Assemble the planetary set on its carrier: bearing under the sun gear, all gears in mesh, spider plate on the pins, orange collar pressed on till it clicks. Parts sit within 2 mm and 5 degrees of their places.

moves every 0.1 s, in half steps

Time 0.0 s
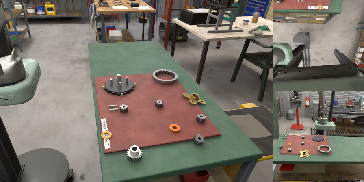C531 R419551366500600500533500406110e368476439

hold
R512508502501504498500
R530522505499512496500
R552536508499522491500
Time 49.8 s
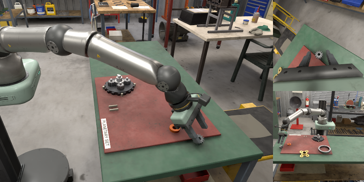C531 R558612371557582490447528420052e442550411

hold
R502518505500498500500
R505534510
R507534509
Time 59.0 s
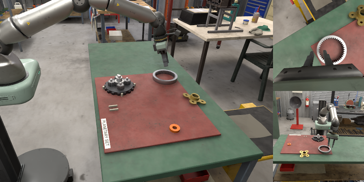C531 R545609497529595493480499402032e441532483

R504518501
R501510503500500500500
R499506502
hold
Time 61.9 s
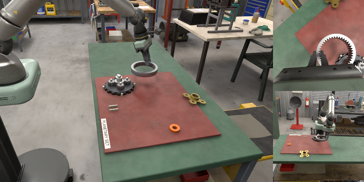C531 R517602482528595491463502407013e423504480

R408476454497516503500
R409478452497516501500
R411486453497516501500
R426510463497514501500
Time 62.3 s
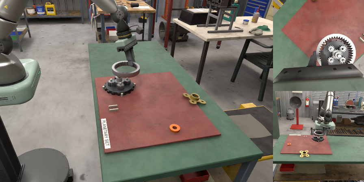C531 R497599472527595487452502412013e409492477

R448534473497510501500
R474538484
R489528494497502503500
R496516499
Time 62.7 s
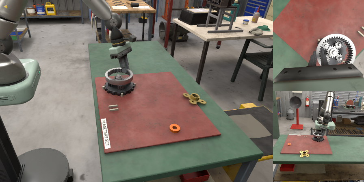C531 R492607469526596486449501414013e408492477

R498508499
R498504499
hold
R500498500496500501500
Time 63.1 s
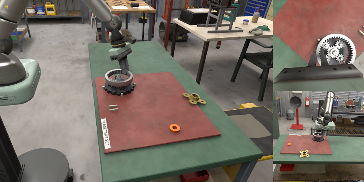C531 R492608469526596486449501414013e409492477

hold
hold
hold
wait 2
R497502501497500503500
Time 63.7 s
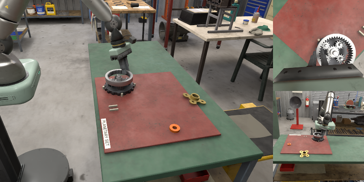C531 R492609469526595485449500414013e409493478

R497506501497498503500
R500506500
R499506497
R498512499497500501500
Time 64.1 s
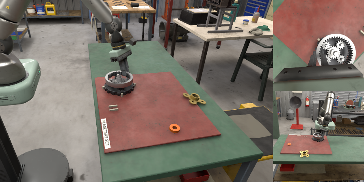C531 R492611469525596485450500413013e410494479

R497516501
R500516500
R498514499
R498508499
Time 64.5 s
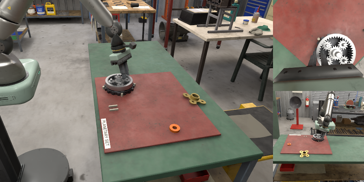C531 R492615469525596485450499413013e412495480

R498504499
hold
hold
R500496500
hold
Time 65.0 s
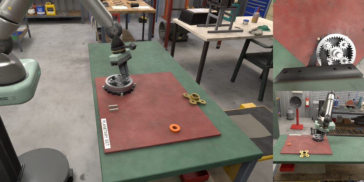C531 R492616469525596485450499413013e413496480

R500500500500500500510
R500500500500500500503
R500500500497500501497
hold
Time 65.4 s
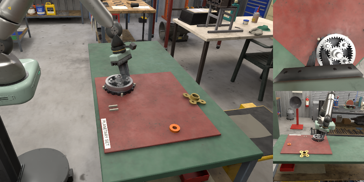C531 R492616469525595484450499413020e413496480

R499500502500500500500
hold
R500496500
R503476499
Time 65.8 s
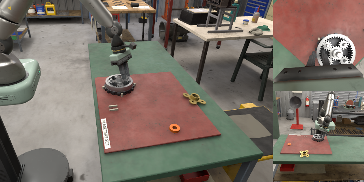C531 R492615470525595484450499414020e413496480

R508454495500498500500
R535448485499492497500
R570454472498486495536
R590476462496482492500
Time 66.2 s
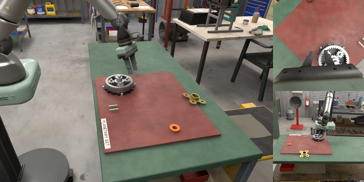C531 R503604465529595485456499410053e412494476

R600494460497480490500
R604502459497480490500
R603504456495480490500
R603504456495478490500
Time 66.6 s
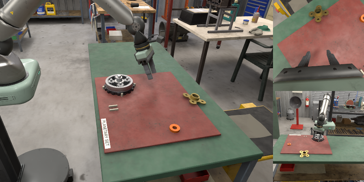C531 R526605456537592487471499404056e425503468

R602504458497478490500
R604504459497480490500
R604504459497478490500
R604504459497478490500
